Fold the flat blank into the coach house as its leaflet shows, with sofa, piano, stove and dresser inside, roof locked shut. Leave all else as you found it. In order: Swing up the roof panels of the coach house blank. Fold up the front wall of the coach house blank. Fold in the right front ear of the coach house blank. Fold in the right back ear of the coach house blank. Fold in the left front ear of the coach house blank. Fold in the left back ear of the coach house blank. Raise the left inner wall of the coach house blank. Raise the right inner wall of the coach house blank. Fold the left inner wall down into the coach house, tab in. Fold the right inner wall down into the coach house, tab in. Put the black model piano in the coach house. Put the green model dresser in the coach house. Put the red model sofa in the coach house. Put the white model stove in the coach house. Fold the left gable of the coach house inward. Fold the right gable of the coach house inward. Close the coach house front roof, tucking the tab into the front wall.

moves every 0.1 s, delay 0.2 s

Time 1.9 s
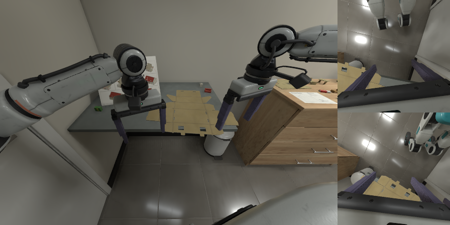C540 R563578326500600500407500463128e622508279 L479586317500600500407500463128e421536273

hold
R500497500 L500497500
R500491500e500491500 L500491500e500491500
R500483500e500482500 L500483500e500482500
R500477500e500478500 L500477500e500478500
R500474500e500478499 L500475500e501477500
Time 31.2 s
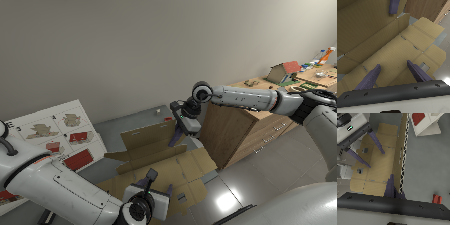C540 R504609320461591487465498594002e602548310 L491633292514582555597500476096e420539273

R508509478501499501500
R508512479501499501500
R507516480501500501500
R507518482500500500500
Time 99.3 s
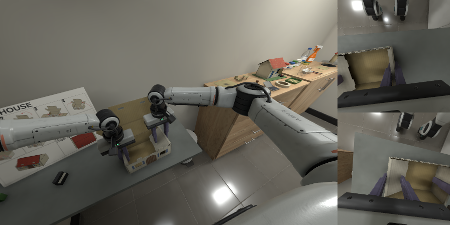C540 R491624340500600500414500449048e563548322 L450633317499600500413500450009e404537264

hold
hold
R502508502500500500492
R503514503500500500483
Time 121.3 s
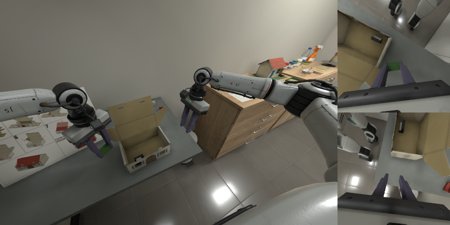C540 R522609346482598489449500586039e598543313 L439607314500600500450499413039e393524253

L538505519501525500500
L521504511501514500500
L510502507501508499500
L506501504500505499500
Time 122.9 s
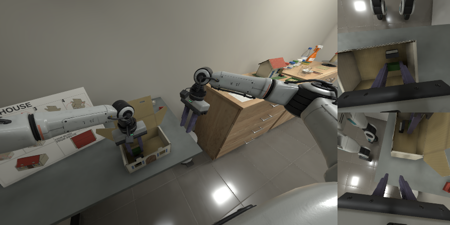C540 R522609346482598489449500586039e598543313 L461631325500600500413500450039e415540270

L500504499500500500512e500503500
hold
L500500500
hold
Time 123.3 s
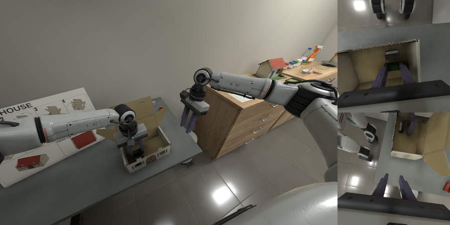C540 R522609346482598489449500586039e598543313 L462634326500600500413500451039e416542271

hold
hold
R501502510501492499506 L500491500
R502504523503481497519 L500479500
R503506540505468495500 L499464500
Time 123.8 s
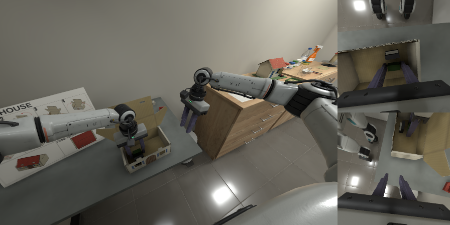C540 R522609346482598489449500586039e598543313 L462634325500600500413500451051e416542271

R504508553507458494533 L500454499499499500500
R503508558509454495500 L500452493499495499500
R503507558509454496524 L499458485499490499497
R502505547508463497500 L497472471497480498500
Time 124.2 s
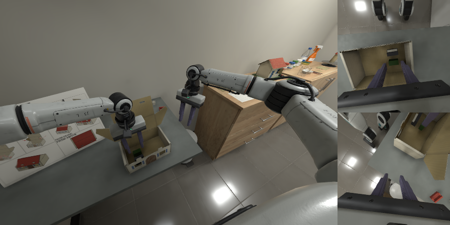C540 R523612362493599490416500555053e584544319 L461619325500600500414500450051e414534270

R501503532507475498500 L495486456496469497500
R501501518505487499500 L494496446496462495500e465487472
L494502440496458494494
L494504439496456494500
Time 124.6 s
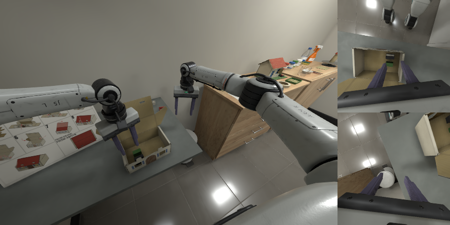C540 R524614381500600498400500502077e567543322 L460606313503600499433501426049e404525262

L494504439497455493500
L494504443498457493500
L495504448498462494497e473498458
L496503462499473496500
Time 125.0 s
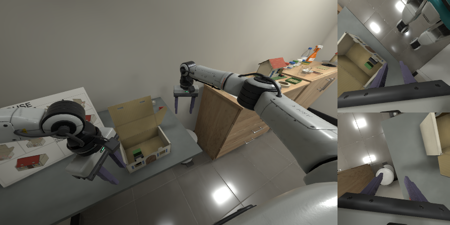C540 R524614383500600500400500499077e567543322 L457607283515599502501502400043e384522240

L498501478499484497500
L499501488499491498500
L499501493499494499500
L499501496
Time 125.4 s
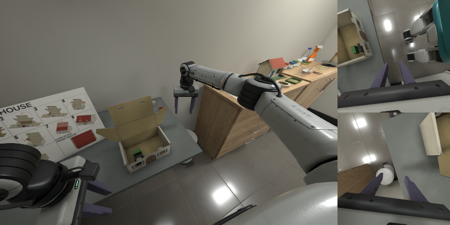C540 R524614383500600500400500499077e567543322 L456608270519598508535501406040e379521231

hold
L500500500
hold
hold
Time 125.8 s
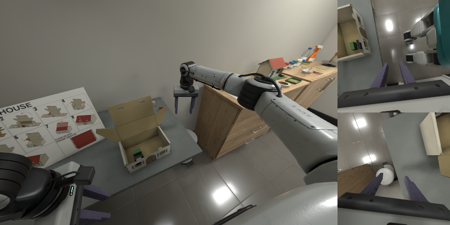C540 R524614383500600500400500499077e567543322 L456608267519598508540500408040e378522229

B500500504
B500500516
B500500531
R498500500 B500500537
R498500500 B500500531
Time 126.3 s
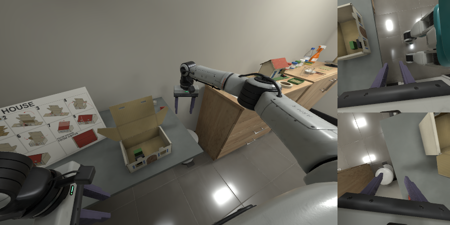C540 R524614383500600500400500499077e567543322 L456608267519598508540500408040e378522229

B501500515
R502500500 B509500502
B523500498
R500502502 B538500499
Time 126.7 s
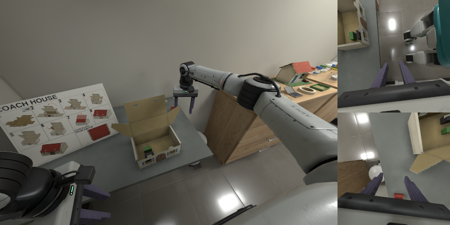C540 R523614383500600500400500499077e566543322 L456608268520598508540500408040e378522229

B549500500
B554500500
B553500500
B546500500
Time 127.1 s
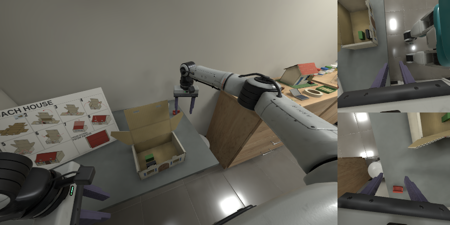C540 R524614383500600500400500499077e567543322 L456608267519598509540500408040e378522229

B534500501
B519500501
hold
hold
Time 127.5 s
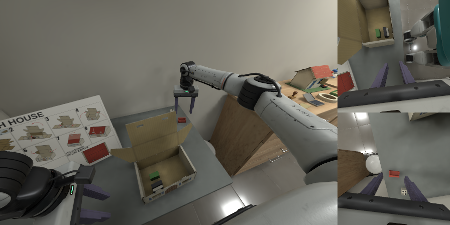C541 R524614383500600499400500499077e567543321 L456608267519598508540499408040e379522228

hold
hold
hold
hold
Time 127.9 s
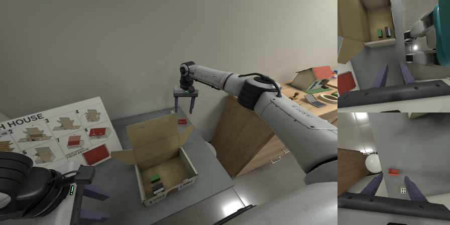C540 R524614383500600500400500499077e567543322 L456608267519598508540500408040e378522229

hold
R500508500
R501516500
R501517500
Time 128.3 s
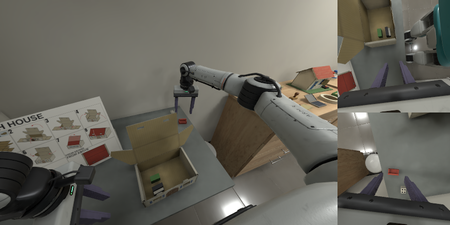C540 R524614383500600500400500499077e567543322 L456608267519598508540500408040e378522229

R501513501
R500510500
R500507500
hold
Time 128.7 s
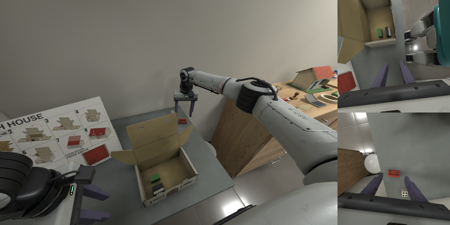C540 R524621383500600500400500499077e566546322 L456608267519598508540500408040e378522229

hold
hold
R500514500500497500500
R499528500500494500500
R499529500
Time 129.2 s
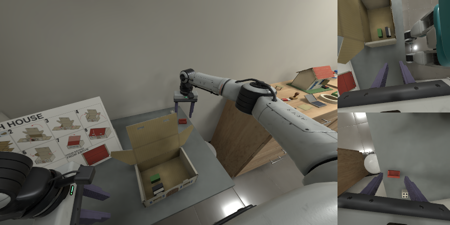C540 R524622383500600500400500499077e566547322 L456608267519598508540500408040e378522229

R499521500
R500511500
hold
hold
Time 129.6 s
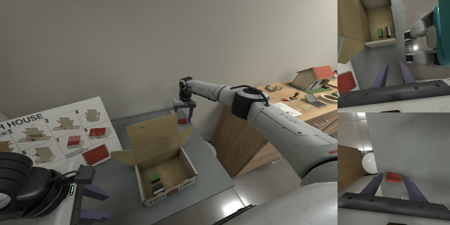C540 R524633383500600500400500494077e564552321 L456608267519598508540500408040e378522229

R500500500500499500467
hold
R499501500
hold
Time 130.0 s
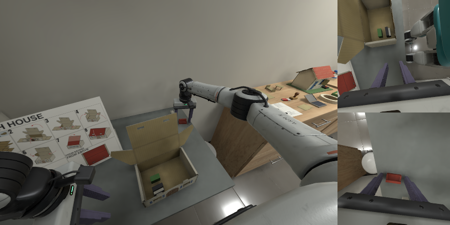C540 R524634383500600500400500493077e563553321 L456608267519598508540500408040e378522229

hold
hold
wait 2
R501490500
R502479497
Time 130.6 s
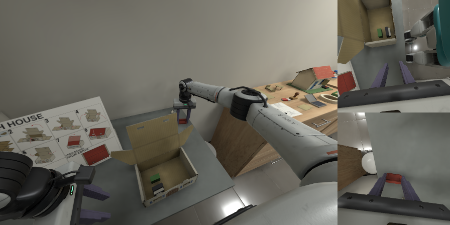C540 R524635383500600500400500493051e563553321 L456608267519598508540500408040e378522229

R507466490500499500500
R512457482500497500500
R518453472499495501500
R522454464499495500500
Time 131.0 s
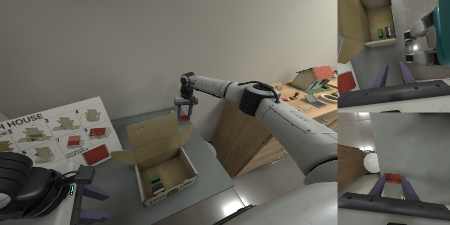C540 R527621379500600501400500491051e574546321 L456608267519598508540500408040e378522229

R522456458499495500500
R520459454498494500500
R519461451498494500500
R517463450498494499500
